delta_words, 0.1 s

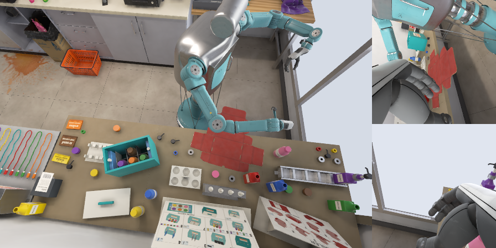R 582 979 415, 20 83 52, 95 -5 -29, 42, tips 15 18 124, 22 76 125, 4 75 125. L 707 943 789, 10 85 -51, 95 6 29, 43, tips 15 -18 125, 21 -76 126, 4 -75 125. Base. Camera 1205, -1 93 38, 100 1 0

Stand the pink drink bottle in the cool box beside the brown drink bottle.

R right 3 down 2 near 9 cw 2 open 4t500497500i500503500m500503500 L right 0 close 1t500500500i500500500m500500500 B500500500
